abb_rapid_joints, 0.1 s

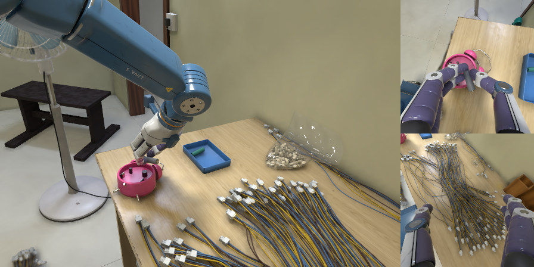R joints 166 37 94 11 -46 3, 609 -292 264, 48 56 -68, 84 -52 17, 126, tips 0 -75 146, 12 74 147, -12 74 147. L joints 137 23 82 125 68 24, 541 499 91, -19 52 -83, 97 20 -10, 3, tips 0 12 145, 12 -6 146, -12 -11 147. Torso joints 550. Camera 365 -32 458, 45 75 -48, 87 -49 5
T_ROB_R: MoveAbsJ [165.6,36.7,93.9,10.9,-46.1,2.9], vmax, fine, tool0;
T_ROB_R: g_MoveTo 126.1;
T_ROB_R: Set_thumb [0.0,-74.9,145.6];
T_ROB_R: Set_index [11.5,73.6,146.7];
T_ROB_R: Set_middle [-11.5,73.6,146.7];
T_ROB_L: MoveAbsJ [137.3,22.9,82.4,124.8,68.2,23.8], vmax, fine, tool0;
T_ROB_L: g_MoveTo 3.5;
T_ROB_L: Set_thumb [0.0,11.9,145.1];
T_ROB_L: Set_index [11.5,-6.0,145.5];
T_ROB_L: Set_middle [-11.5,-11.4,146.8];
Set_torso [549.6];

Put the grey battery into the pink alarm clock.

T_ROB_L: MoveAbsJ [139.1,24.8,84.3,125.8,70.6,28.1], vmax, fine, tool0;
T_ROB_L: g_MoveTo 0.1;
T_ROB_L: Set_thumb [0.0,8.7,144.0];
T_ROB_L: Set_index [11.5,-5.7,145.2];
T_ROB_L: Set_middle [-11.5,-6.5,145.1];
